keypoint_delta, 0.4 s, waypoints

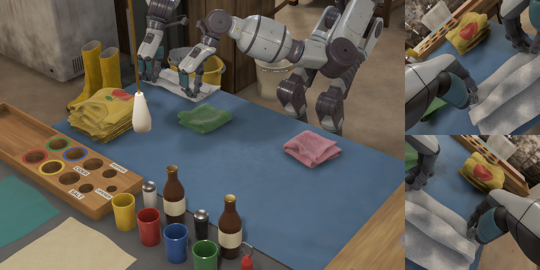R -205 975 1880, 3 100 5, -55 6 -83, 4, tips 21 46 153, 30 70 154, 6 70 155. L -58 974 1763, 5 100 4, 75 -6 66, 4, tips 21 -46 153, 30 -71 154, 6 -70 155. Base. Camera 1805, -2 55 84, 100 3 0

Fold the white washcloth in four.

R500505500502499504497500496t500500500i500500500m500500500 L500504500497501497503500503t500501500i500501500m500501499 B500500500
